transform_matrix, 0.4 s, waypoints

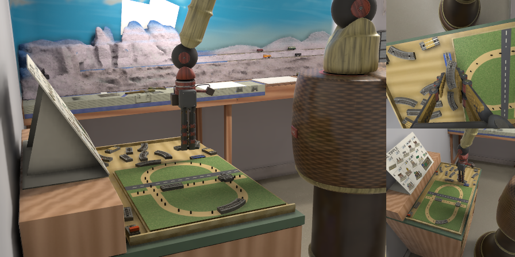R 544 -43 73, 1 0 -100, -17 99 0, 26. Base. Camera 595 1295 468, -5 -97 -25, -100 6 -3
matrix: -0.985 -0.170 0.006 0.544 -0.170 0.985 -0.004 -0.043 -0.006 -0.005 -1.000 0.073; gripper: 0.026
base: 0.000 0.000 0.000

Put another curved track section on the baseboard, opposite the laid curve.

matrix: -0.998 0.064 0.000 0.560 0.064 0.998 -0.002 0.016 0.000 -0.002 -1.000 0.063; gripper: 0.016
